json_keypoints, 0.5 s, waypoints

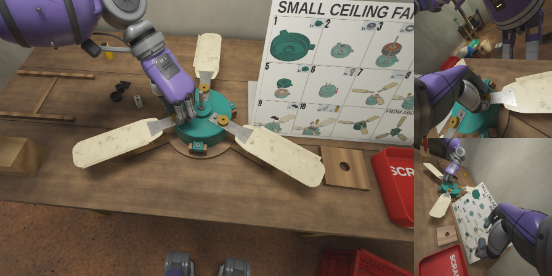R 364 -415 323, 0 -1 -100, 74 67 0, 16, tips 17 25 106, 17 69 108, 6 44 74, -10 40 66. L 419 103 95, 0 0 -100, 59 81 0, 19, tips 15 -30 124, 24 -64 125, 6 -64 125, -10 -40 65. Base. Head 6 61. Camera 159 6 469, 48 5 -88, 10 -100 0
{"right": {"points": [363.4, -414.8, 443.3, 350.6, -427.5, 323.3, 377.1, -403.4, 323.3], "thumb": [16.7, 25.3, 106.2], "index": [17.3, 68.7, 107.9], "middle": [6.3, 43.5, 74.1], "ring": [-9.9, 40.5, 66.0]}, "left": {"points": [418.8, 103.0, 214.9, 430.0, 118.2, 94.8, 407.3, 87.0, 95.0], "thumb": [15.5, -30.4, 124.0], "index": [24.1, -63.8, 125.5], "middle": [6.3, -64.2, 125.2], "ring": [-10.4, -40.4, 65.3]}, "base": [0.0, 0.0, 0.000], "head": [0.097, 1.070]}

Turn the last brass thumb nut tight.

{"right": {"points": [364.0, -415.5, 443.5, 350.9, -427.8, 323.5, 377.3, -403.2, 323.5], "thumb": [17.6, 24.3, 106.8], "index": [17.0, 69.5, 108.5], "middle": [6.3, 43.1, 73.6], "ring": [-9.9, 40.5, 66.1]}, "left": {"points": [418.2, 101.2, 214.5, 429.3, 101.2, 94.5, 407.4, 101.7, 94.4], "thumb": [16.9, -48.4, 118.0], "index": [22.1, -52.9, 122.5], "middle": [5.3, -54.9, 121.1], "ring": [-10.3, -40.7, 59.9]}, "base": [0.2, 0.4, 0.000], "head": [0.098, 1.069]}
